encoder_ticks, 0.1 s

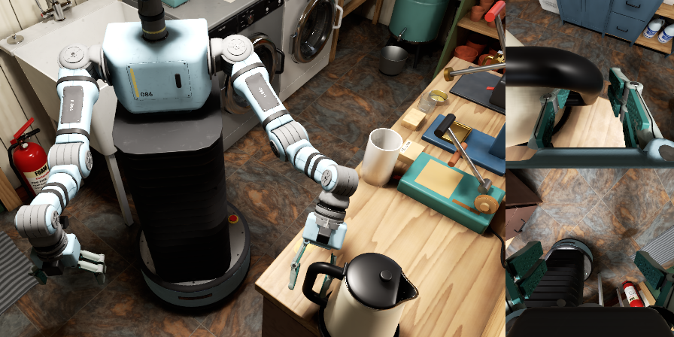R joints 70 0 46 0 -115 0, 552 -212 943, 0 0 -100, 0 -100 0, 120. L joints 65 23 52 -141 84 -34, 651 314 1005, 61 -33 -72, -42 -90 5, 54. Torso joints 306. Camera 1079 146 1864, -67 7 -74, 10 99 0
2839,2048,2568,2047,736,2048,120,2786,2305,2636,449,3006,1665,54,306

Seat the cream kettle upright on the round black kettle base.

2839,2048,2569,2048,736,2048,120,2785,2304,2639,448,3006,1666,54,306
